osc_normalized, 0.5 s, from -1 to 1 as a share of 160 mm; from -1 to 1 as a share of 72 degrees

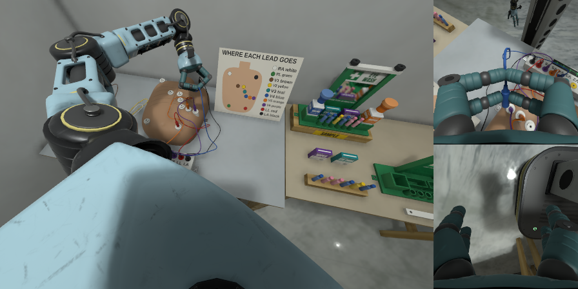R -52 -290 510, -5 0 -100, -5 100 0, 112, tips 19 -66 131, 19 66 131, -19 66 131, -19 -66 131. L 384 368 1040, -35 -67 -66, -88 47 0, 0, tips 19 5 107, 19 -6 107, -19 -11 107, -19 11 107. Base. Head 40 62. Camera 100 43 1439, 36 30 -88, 64 -77 0

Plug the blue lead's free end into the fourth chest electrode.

[-0.001, 0.002, 0.001, 0.000, 0.000, 0.000, -1.00, 0.000, 0.000, 0.000, 0.000, 0.000, 0.000, 0.000, 0.000, 0.000, 0.000, 0.000, 0.000, 0.037, 0.452, 0.100, -0.237, 0.017, 0.438, 1.00, 0.000, 0.000, 0.000, 0.000, 0.000, 0.000, 0.000, 0.000, 0.000, 0.000, 0.000, 0.000, 0.000, 0.000, 0.000, 0.000, 0.000]
